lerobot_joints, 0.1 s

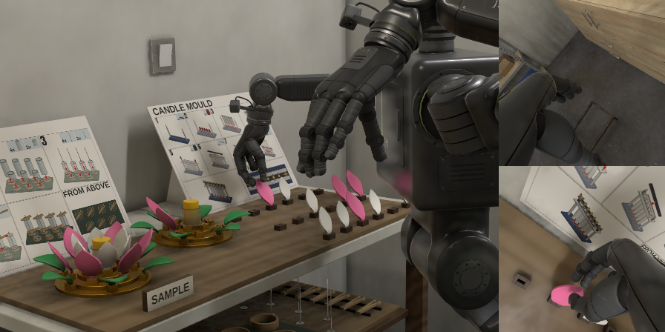R joints 108 107 -107 103 78 -81 41, 258 -578 84, -31 31 -90, 65 -62 -44, 14, tips 15 32 124, 23 62 125, 6 62 125, -10 40 66, -22 40 59. L joints 66 119 -28 137 97 -86 56, 242 423 317, 0 0 -100, -87 -50 0, 96, tips 15 12 123, 21 -106 124, 4 -106 125, -13 -107 122, -28 -104 102. Torso joints 316. Base. Camera 436 1410 504, -8 -98 -19, -100 8 -3
{"right_j1.pos": 107.5, "right_j2.pos": 107.3, "right_j3.pos": -106.8, "right_j4.pos": 102.7, "right_j5.pos": 78.0, "right_j6.pos": -81.2, "right_j7.pos": 40.7, "right_grip.pos": 15, "right_thumb_x.pos": 15.3, "right_thumb_y.pos": 32.3, "right_thumb_z.pos": 124.2, "right_index_x.pos": 23.4, "right_index_y.pos": 61.7, "right_index_z.pos": 125.3, "right_middle_x.pos": 6.5, "right_middle_y.pos": 61.7, "right_middle_z.pos": 125.2, "right_ring_x.pos": -9.8, "right_ring_y.pos": 40.5, "right_ring_z.pos": 65.9, "right_little_x.pos": -21.8, "right_little_y.pos": 39.5, "right_little_z.pos": 59.0, "left_j1.pos": 65.9, "left_j2.pos": 118.9, "left_j3.pos": -27.9, "left_j4.pos": 136.6, "left_j5.pos": 96.7, "left_j6.pos": -85.9, "left_j7.pos": 56.5, "left_grip.pos": 100, "left_thumb_x.pos": 15.1, "left_thumb_y.pos": 12.0, "left_thumb_z.pos": 123.1, "left_index_x.pos": 21.1, "left_index_y.pos": -105.7, "left_index_z.pos": 124.2, "left_middle_x.pos": 4.0, "left_middle_y.pos": -106.2, "left_middle_z.pos": 125.3, "left_ring_x.pos": -12.5, "left_ring_y.pos": -106.9, "left_ring_z.pos": 121.5, "left_little_x.pos": -28.1, "left_little_y.pos": -104.4, "left_little_z.pos": 102.2, "t1.pos": 315.7, "forward.pos": 0.0, "left.pos": 0.0, "turn_left.pos": 0.0}

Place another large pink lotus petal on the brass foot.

{"right_j1.pos": 106.6, "right_j2.pos": 108.0, "right_j3.pos": -108.2, "right_j4.pos": 103.7, "right_j5.pos": 77.4, "right_j6.pos": -79.0, "right_j7.pos": 41.6, "right_grip.pos": 15, "right_thumb_x.pos": 15.3, "right_thumb_y.pos": 32.0, "right_thumb_z.pos": 124.2, "right_index_x.pos": 23.4, "right_index_y.pos": 61.1, "right_index_z.pos": 125.3, "right_middle_x.pos": 6.5, "right_middle_y.pos": 61.7, "right_middle_z.pos": 125.1, "right_ring_x.pos": -9.8, "right_ring_y.pos": 40.4, "right_ring_z.pos": 65.5, "right_little_x.pos": -21.7, "right_little_y.pos": 39.5, "right_little_z.pos": 59.2, "left_j1.pos": 65.8, "left_j2.pos": 118.9, "left_j3.pos": -27.9, "left_j4.pos": 136.6, "left_j5.pos": 96.6, "left_j6.pos": -85.9, "left_j7.pos": 56.5, "left_grip.pos": 100, "left_thumb_x.pos": 15.1, "left_thumb_y.pos": 12.0, "left_thumb_z.pos": 123.1, "left_index_x.pos": 21.1, "left_index_y.pos": -105.7, "left_index_z.pos": 124.2, "left_middle_x.pos": 4.0, "left_middle_y.pos": -106.2, "left_middle_z.pos": 125.3, "left_ring_x.pos": -12.5, "left_ring_y.pos": -106.9, "left_ring_z.pos": 121.5, "left_little_x.pos": -28.1, "left_little_y.pos": -104.4, "left_little_z.pos": 102.2, "t1.pos": 315.7, "forward.pos": 0.0, "left.pos": 0.0, "turn_left.pos": 0.0}
